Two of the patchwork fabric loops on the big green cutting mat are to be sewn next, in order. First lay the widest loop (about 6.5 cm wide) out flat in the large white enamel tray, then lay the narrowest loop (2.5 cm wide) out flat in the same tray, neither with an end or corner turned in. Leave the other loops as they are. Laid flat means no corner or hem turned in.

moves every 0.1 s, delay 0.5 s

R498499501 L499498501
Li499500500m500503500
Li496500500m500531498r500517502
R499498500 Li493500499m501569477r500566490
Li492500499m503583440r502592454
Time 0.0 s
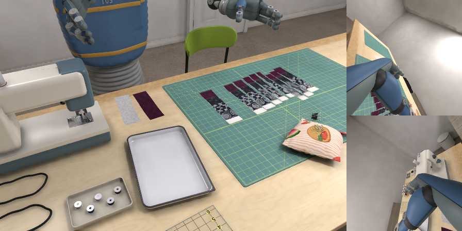C539 R443568467578510438440538430154t526483696i537667699m507668700r478668694e349473515 L595608562509508401400500491154t526517696i537333699m507332700r478331694e568507644

Li494499499m503557434r504574417
Lm502522456r504532430
Li499500500m501505484
R498499501 Lm501501490r500500491
Lt500499500i500501500
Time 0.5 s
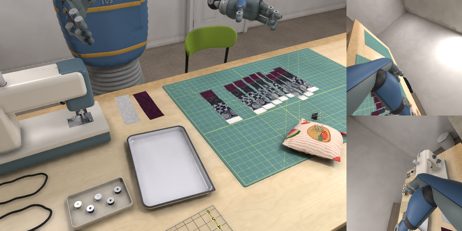C539 R443568467578510438440538430154t526483696i537667699m507668700r478668694e349473515 L595608562509508401400500491129t526517696i531334698m508391684r478383689e568507645

R497497500 L496499494501501499500t500491502i500509503m500500496
R496494498499501499500 L491502484503502497500t500485502i500513502
R493488495498501499500 L485505468507504495500t500487501i500517501
R489483491497502498500 L479509454510507493500i500511500
